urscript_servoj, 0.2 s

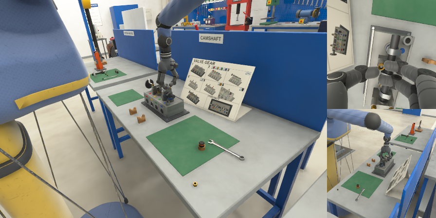R joints 91 18 -114 107 -67 -6 2, 651 13 152, 0 0 -100, -100 7 0, 2, tips 0 -16 159, 15 13 161, -15 4 157. Torso joints 881. Camera -11 -726 539, 56 68 -47, 74 -67 -10
servoj([1.5928, 0.3150, -1.9874, 1.8667, -1.1732, -0.1036, 0.0317])
rq_move(252)
set_thumb([0.000, -0.016, 0.159])
set_index([0.015, 0.013, 0.161])
set_middle([-0.015, 0.004, 0.157])
set_torso([0.881])

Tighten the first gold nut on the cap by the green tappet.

servoj([1.5624, 0.3317, -1.9494, 1.8549, -1.2071, -0.1182, 0.4614])
rq_move(255)
set_thumb([0.000, -0.010, 0.155])
set_index([0.015, 0.004, 0.157])
set_torso([0.882])
